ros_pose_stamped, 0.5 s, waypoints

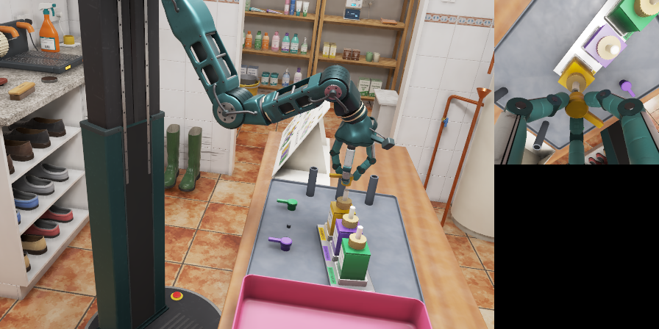R 546 125 196, 0 1 -100, -72 -69 -1, 23, tips 0 -19 151, 17 10 152, -18 10 152. Base. Camera 885 -862 692, -49 76 -44, 82 57 7
pose: {position: {x: 0.5461, y: 0.1247, z: 0.1959}, orientation: {x: -0.920, y: 0.392, z: -0.001, w: 0.004}}
gripper: {position: 0.0231}
thumb: {thumb_x: 0.0000, thumb_y: -0.0193, thumb_z: 0.1515}
index: {index_x: 0.0171, index_y: 0.0099, index_z: 0.1520}
middle: {middle_x: -0.0178, middle_y: 0.0103, middle_z: 0.1518}
base: {forward: 0.0000, left: 0.0000, turn_left: 0.000}

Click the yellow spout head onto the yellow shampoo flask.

pose: {position: {x: 0.5492, y: 0.1261, z: 0.1897}, orientation: {x: -0.921, y: 0.389, z: -0.002, w: 0.005}}
gripper: {position: 0.0078}
thumb: {thumb_x: 0.0000, thumb_y: 0.0010, thumb_z: 0.1405}
index: {index_x: -0.0101, index_y: -0.0062, index_z: 0.1339}
middle: {middle_x: 0.0083, middle_y: -0.0048, middle_z: 0.1347}
